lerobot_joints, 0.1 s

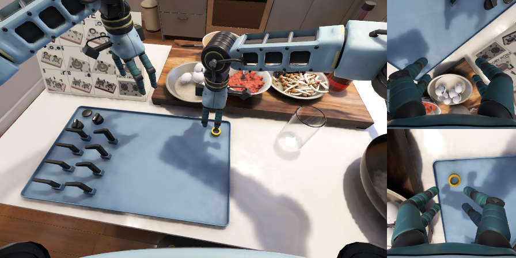R joints 105 21 -112 92 -76 74 75, 480 -58 82, 0 -1 -100, -99 17 0, 43, tips 19 -30 131, 19 30 131, -19 29 131, -19 -30 131. L joints 93 35 -77 84 -89 103 92, 527 157 198, 1 -2 -100, 74 67 0, 86, tips 19 51 131, 19 -51 131, -19 -51 131, -19 51 131. Torso joints 749. Base. Head 0 55. Camera 127 1 523, 57 0 -82, 0 -100 0
{"right_j1.pos": 105.5, "right_j2.pos": 21.4, "right_j3.pos": -112.3, "right_j4.pos": 91.5, "right_j5.pos": -75.9, "right_j6.pos": 73.9, "right_j7.pos": 75.1, "right_grip.pos": 39, "right_thumb_x.pos": 18.9, "right_thumb_y.pos": -30.1, "right_thumb_z.pos": 131.2, "right_index_x.pos": 18.6, "right_index_y.pos": 29.6, "right_index_z.pos": 131.3, "right_middle_x.pos": -18.6, "right_middle_y.pos": 29.2, "right_middle_z.pos": 131.3, "right_ring_x.pos": -18.6, "right_ring_y.pos": -29.7, "right_ring_z.pos": 131.3, "left_j1.pos": 93.0, "left_j2.pos": 34.5, "left_j3.pos": -76.8, "left_j4.pos": 84.4, "left_j5.pos": -89.0, "left_j6.pos": 103.5, "left_j7.pos": 92.4, "left_grip.pos": 77, "left_thumb_x.pos": 19.0, "left_thumb_y.pos": 50.7, "left_thumb_z.pos": 130.6, "left_index_x.pos": 18.6, "left_index_y.pos": -51.0, "left_index_z.pos": 130.9, "left_middle_x.pos": -18.6, "left_middle_y.pos": -51.1, "left_middle_z.pos": 130.9, "left_ring_x.pos": -18.6, "left_ring_y.pos": 50.9, "left_ring_z.pos": 130.9, "t1.pos": 749.2, "forward.pos": 0.0, "left.pos": 0.0, "turn_left.pos": 0.0, "pan.pos": 0.1, "tilt.pos": 55.0}

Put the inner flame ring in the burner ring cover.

{"right_j1.pos": 103.5, "right_j2.pos": 21.1, "right_j3.pos": -113.1, "right_j4.pos": 91.8, "right_j5.pos": -77.5, "right_j6.pos": 71.8, "right_j7.pos": 73.6, "right_grip.pos": 39, "right_thumb_x.pos": 18.9, "right_thumb_y.pos": -29.7, "right_thumb_z.pos": 131.6, "right_index_x.pos": 18.6, "right_index_y.pos": 30.1, "right_index_z.pos": 131.4, "right_middle_x.pos": -18.6, "right_middle_y.pos": 29.6, "right_middle_z.pos": 131.4, "right_ring_x.pos": -18.6, "right_ring_y.pos": -30.2, "right_ring_z.pos": 131.4, "left_j1.pos": 93.0, "left_j2.pos": 34.6, "left_j3.pos": -76.8, "left_j4.pos": 84.4, "left_j5.pos": -89.0, "left_j6.pos": 103.5, "left_j7.pos": 92.4, "left_grip.pos": 76, "left_thumb_x.pos": 19.0, "left_thumb_y.pos": 51.4, "left_thumb_z.pos": 130.6, "left_index_x.pos": 18.6, "left_index_y.pos": -50.7, "left_index_z.pos": 131.0, "left_middle_x.pos": -18.6, "left_middle_y.pos": -51.1, "left_middle_z.pos": 131.0, "left_ring_x.pos": -18.6, "left_ring_y.pos": 50.7, "left_ring_z.pos": 130.9, "t1.pos": 749.3, "forward.pos": -0.1, "left.pos": 0.0, "turn_left.pos": 0.0, "pan.pos": 0.1, "tilt.pos": 55.0}
